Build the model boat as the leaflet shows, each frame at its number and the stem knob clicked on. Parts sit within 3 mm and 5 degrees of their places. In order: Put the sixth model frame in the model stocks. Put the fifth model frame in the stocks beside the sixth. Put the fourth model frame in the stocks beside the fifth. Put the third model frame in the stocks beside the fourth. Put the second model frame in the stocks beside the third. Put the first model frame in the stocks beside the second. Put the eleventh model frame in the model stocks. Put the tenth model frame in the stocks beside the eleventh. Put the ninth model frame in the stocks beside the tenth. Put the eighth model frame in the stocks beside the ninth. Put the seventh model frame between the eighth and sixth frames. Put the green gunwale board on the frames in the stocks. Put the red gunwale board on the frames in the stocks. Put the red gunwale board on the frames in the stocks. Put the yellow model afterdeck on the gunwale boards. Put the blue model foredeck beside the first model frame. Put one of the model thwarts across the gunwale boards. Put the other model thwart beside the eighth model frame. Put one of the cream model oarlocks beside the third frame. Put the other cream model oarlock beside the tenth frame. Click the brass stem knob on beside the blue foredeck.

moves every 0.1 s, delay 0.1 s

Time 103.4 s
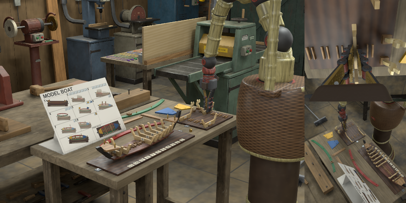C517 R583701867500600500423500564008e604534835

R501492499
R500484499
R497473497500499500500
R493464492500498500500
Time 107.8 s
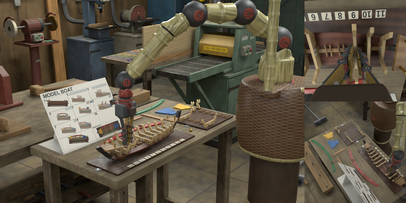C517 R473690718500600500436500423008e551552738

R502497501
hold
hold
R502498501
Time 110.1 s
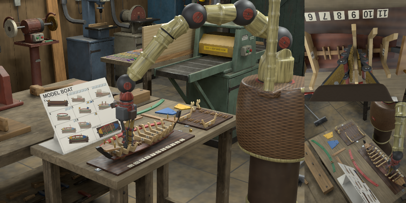C517 R474694719499600498436498423008e551554739

R501498500
hold
hold
R502494500
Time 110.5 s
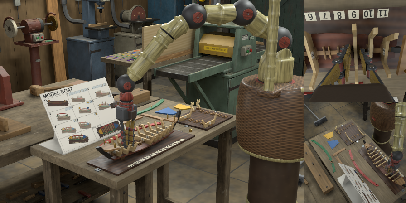C517 R473694719499600498436498423023e551554739

R502488500
R502481501500500500504
R504476503500501500500
R511475509500504500500
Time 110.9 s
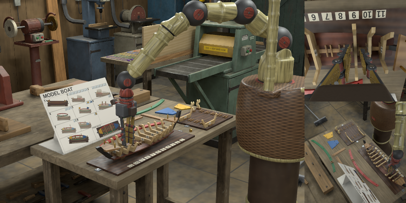C517 R474689719499600499436498423023e552551739

R521477518500509500500
R532482528500513499500
R538485535500515499500
R541489537500517499500
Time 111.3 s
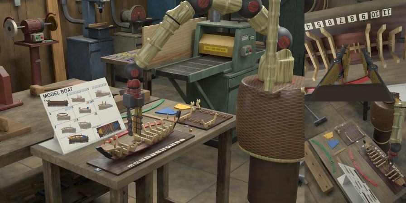C517 R484681728499600498425498433027e557539743

R541491537501517499500
R541493536501517499500
R541495537500517499500
R541496537500517499500
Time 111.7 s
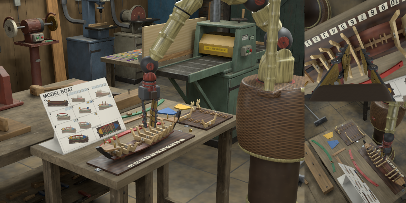C517 R501678744499600499411498454027e565527752

R541496537501518499500
R541496537501518499500
R542496537501517499500
R542497537501517499500
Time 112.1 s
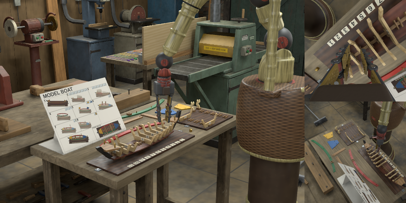C517 R518677760499600499402499479027e573519761

R541497537500517500500
R541497537500517500500
R541497537501517499500
R541497537501517499500
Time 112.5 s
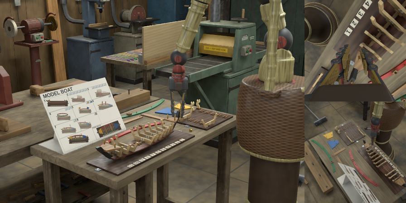C517 R536677776499600499400499505027e581513770

R541498537501517499500
R541500537501517499500
R541501537501517499500
R541504537501517499500
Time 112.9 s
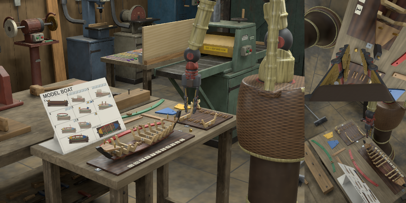C517 R553677792499600499405499530027e589510780

R540506537501517500500
R540511536501517500500
R538516534501516499500
R532523529500514499500
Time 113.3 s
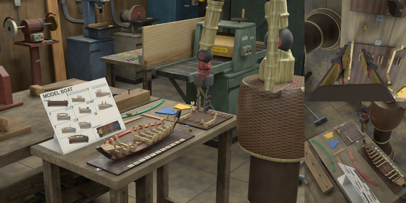C517 R570681807499600500416499554027e595511792

R523529521500510499500e489525532
R514528513501506500500e486525524
R506522506
R503513500
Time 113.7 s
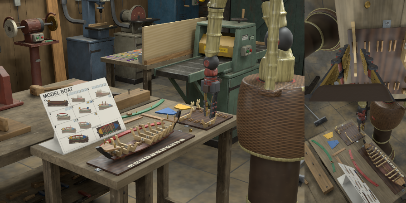C517 R579693816499600500424500564027e594519805

R501503499
hold
hold
hold
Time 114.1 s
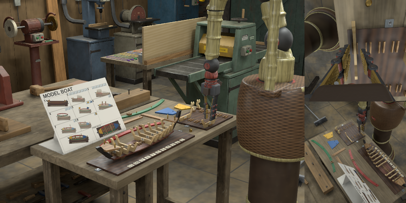C517 R579695815499600500423499564027e593522806

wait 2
R501499500
hold
R501499500
hold
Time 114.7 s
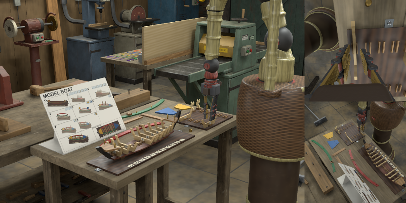C517 R579695815499600500423499564027e592523806

hold
R502501500500500499500
R502505500
R502509500
R501511500
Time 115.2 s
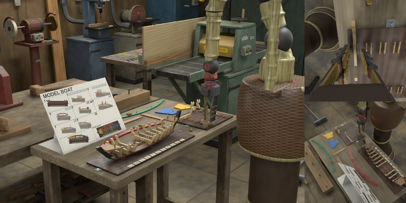C517 R579697815500600500423500564027e591524807

R502510499
R501506500
R501502500
hold
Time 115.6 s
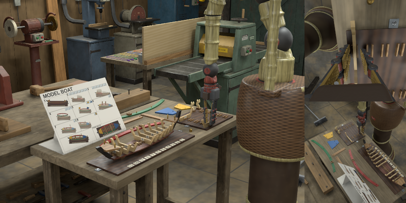C517 R579701815500600500423500564027e589528808

hold
R501499500500500500474
hold
hold
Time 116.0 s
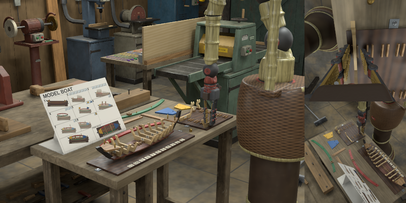C517 R579701815500600500423500564027e590528808

R502498500
hold
hold
hold
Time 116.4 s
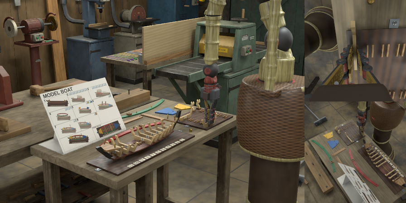C517 R579701815500600500423500564008e590528808

hold
hold
hold
R501498500
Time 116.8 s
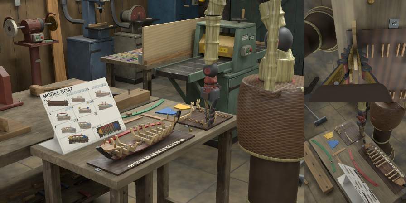C517 R579701815500600500423500564008e590528808

R501492500
R501484500
R499472498500498500500
R495462494500497500500
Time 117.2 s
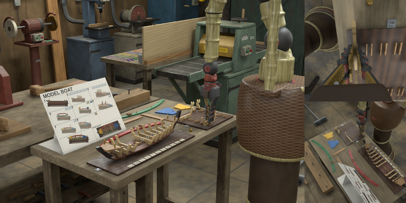C517 R579697815500600500423500564008e591526807

R486459486500493500500
R476463477500488500500
R468470470500485500500
R463477466499483500500
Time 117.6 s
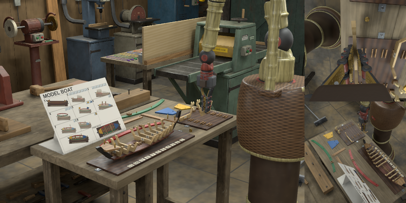C517 R571681808500600501415500553008e595512796

R461483464499482500500
R460488464499481500500
R460491463499481500500
R460492462498481500500
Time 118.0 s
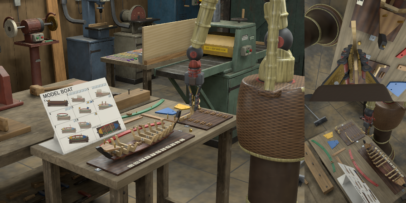C517 R553675793501600502404500529008e591508782

R460494462498481501500
R460496462499480501500
R459497462499481501500
R459497462499481500500
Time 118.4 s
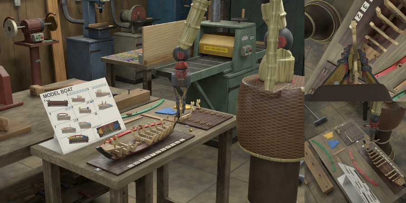C517 R536673777501600501400501500008e584510772

R460497462499481500500
R460497462499481501500
R460497462499481501500
R460498462499481501500
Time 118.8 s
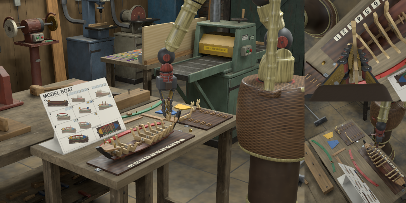C517 R517672760501600501404501473008e576514763

R460500462499481501500
R460502463499481501500
R460505463499481501500
R460507464499481501500
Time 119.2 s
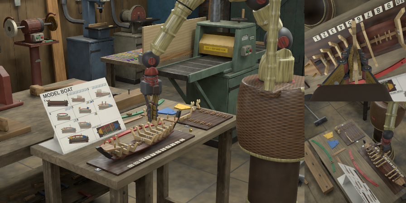C517 R499673744501600501415501447008e568522754

R462513465500482501500
R465519467500483501500
R473526474499487501500
R482529483499491502500
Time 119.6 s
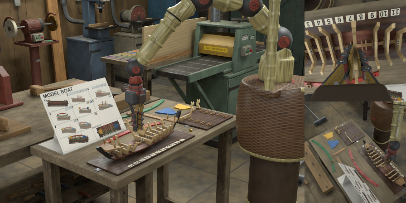C517 R483680729501600501432502427008e558536745

R493525492
R499516498
R502506501
hold
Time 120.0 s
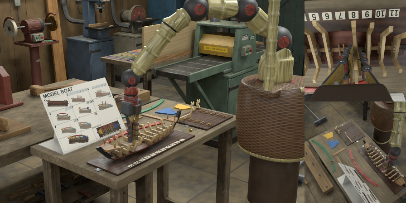C517 R479690726500600500436500423008e553546742

R501498501500500500500
R501499500
hold
R502501500
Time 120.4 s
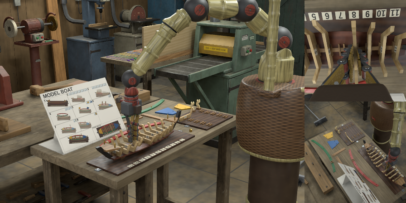C517 R479691726500600500436500423008e553547742

R503502500499499500500
R503503500
R502503500
R501503500
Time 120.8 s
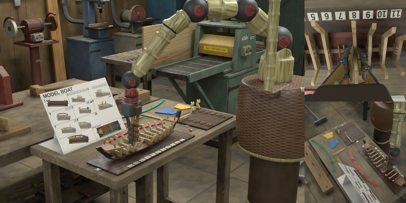C517 R479692726500600499437500422008e553548742

R501503500
R501503500
R501502500
hold
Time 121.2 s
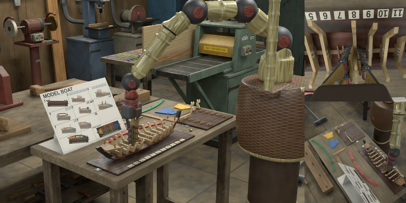C517 R479694726500600500437500423008e552549742

R502500500
hold
hold
R501498500
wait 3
R502498500
hold
hold
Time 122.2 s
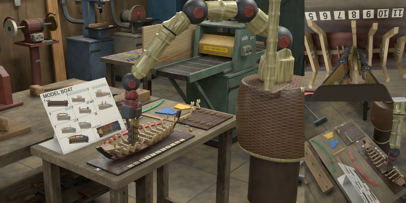C517 R479694726500600500437500423008e552550742

hold
R502498500500500500515
hold
hold
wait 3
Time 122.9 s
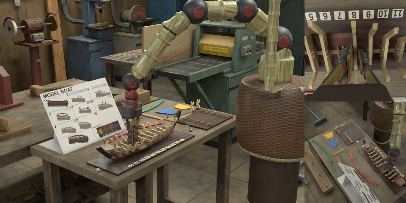C517 R479694726500600500437500423016e552549742

R501496501
R501491501
R501484501500500500504
R502475503500501500500
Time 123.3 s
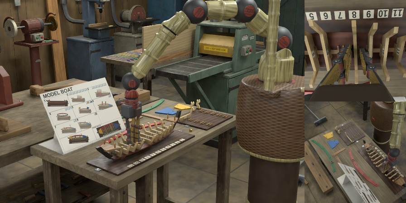C517 R479693726500600500437500423023e552549742

R506468508500503500500
R514468520500507500500
R521473532500512500500
R526480541500516500500
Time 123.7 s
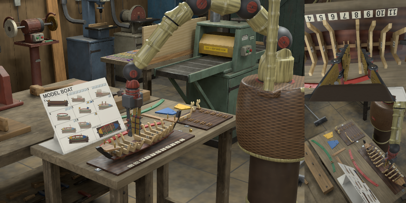C517 R481682730500600500433499426027e557538745

R527485545500518499500
R529491547500519499500
R529494547501519499500
R530496547501518499500
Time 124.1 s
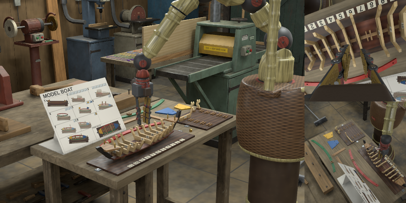C517 R493676749499600499416499446027e563527756

R529497547501518500500
R530499547501519500500
R529499547500519499500
R529500547500518499500
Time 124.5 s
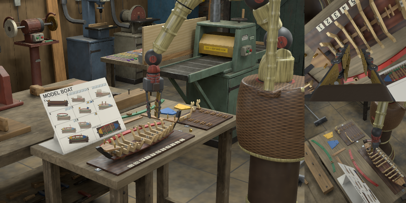C517 R505675769499600499404499471027e569521767

R529500548501518500500
R530500547501519500500
R529500547501519499500
R529501547501519499500
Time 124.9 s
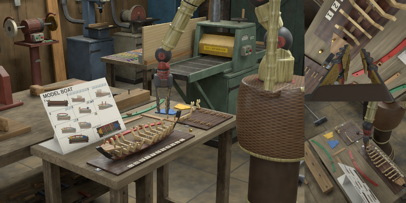C517 R517676790499600499400499499027e574518779

R529502547501518500500
R529503547501518500500
R529504547501519499500
R529507547501519499500
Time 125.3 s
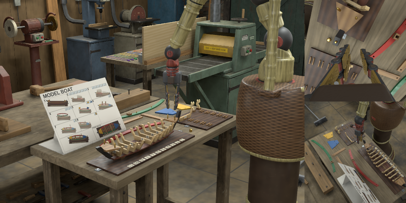C517 R530677810499600499403500526027e580517791

R528509546501518500500
R528514545501517500500
R525518543501517500500
R520524534501513500500
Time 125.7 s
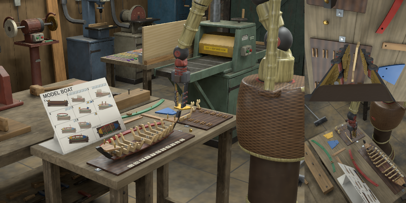C517 R542682830499600499414500551027e585520804

R515527523501509500500
R508523511501505500500
R503515503
R500507500
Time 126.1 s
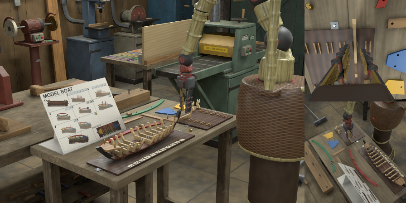C517 R548693841500600499423500564027e584529814

hold
hold
hold
hold
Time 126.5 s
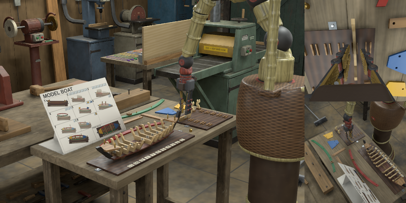C517 R548695841500600500423500564027e584530814

hold
R501501499500500499500
R501504499501500499500
R501509499
R501511500
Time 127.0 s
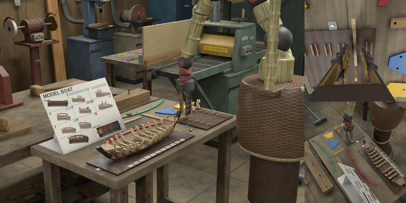C517 R548696841501600500423500564027e583531814

R502509500
R502506500
R501502500
hold
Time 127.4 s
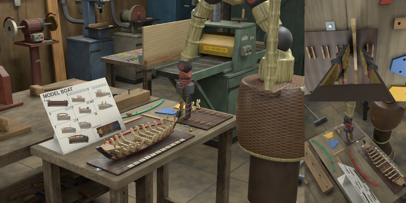C517 R548701841501600501423500564027e581535815

hold
R501498500500500500474
hold
hold
hold
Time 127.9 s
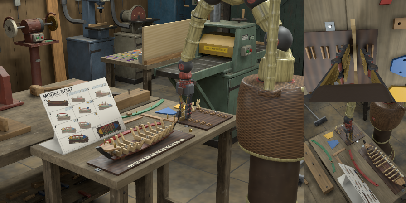C517 R548701841501600501423500564027e581535815

hold
hold
hold
hold
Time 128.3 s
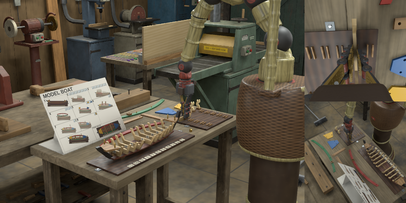C517 R548701841501600501423500564008e581535815

hold
hold
R502495500
R502489500
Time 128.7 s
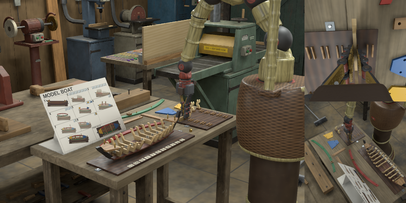C517 R548701841501600501423500564008e581535815

R501479499
R499468497500499500500
R495461489500495500500
R489461477499490500500
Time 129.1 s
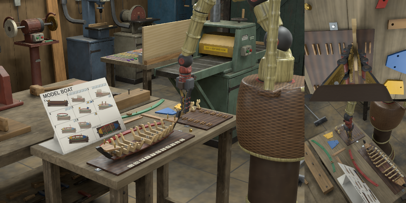C517 R547691840500600501422499563008e584529813

R483467468499487499500
R478474461499484499500
R476482457499482500500
R475486456499481501500
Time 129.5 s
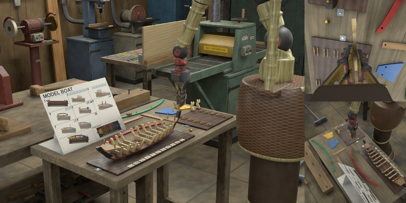C517 R539678825501600501411500545008e584518801

R476490456499481500500
R476492457499481500500
R476494457499481500500
R476496456499481501500
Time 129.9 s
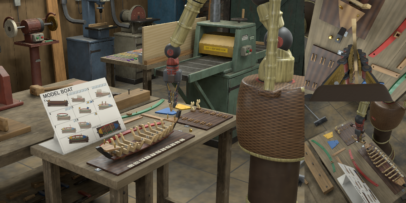C517 R528674806501600501402501518008e580516789

R476497456499482501500
R476498456499482501500
R476499456499481500500
R476499456499481500500
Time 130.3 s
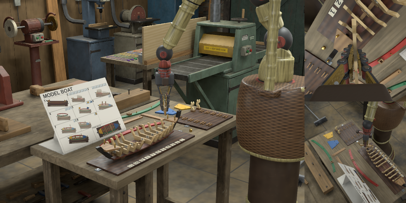C517 R517674787500600501400501491008e575517778

R476499456499481501500
R476499456499482501500
R476500456499482501500
R476501457499481500500
